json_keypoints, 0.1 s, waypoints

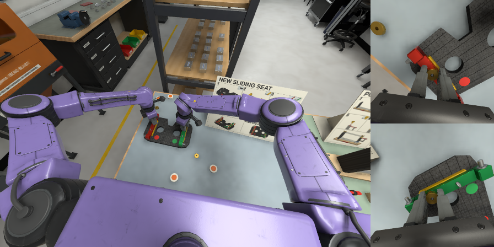R 477 71 53, 0 0 -100, -93 36 0, 23. L 489 261 53, 0 0 -100, -79 -62 0, 23. Base. Head 9 58. Camera 119 12 674, 52 8 -85, 16 -99 0
{"right": {"points": [477.0, 70.6, 173.0, 497.0, 63.3, 53.0, 456.7, 78.8, 53.1]}, "left": {"points": [489.0, 260.8, 172.9, 472.4, 247.5, 52.8, 506.4, 274.2, 52.9]}, "base": [0.0, 0.0, 0.000], "head": [0.157, 1.014]}

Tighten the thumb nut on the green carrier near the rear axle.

{"right": {"points": [477.2, 70.2, 174.6, 501.6, 61.2, 54.3, 450.9, 80.5, 54.8]}, "left": {"points": [489.3, 260.9, 174.0, 468.4, 244.1, 53.9, 510.9, 277.7, 54.0]}, "head": [0.154, 1.012]}
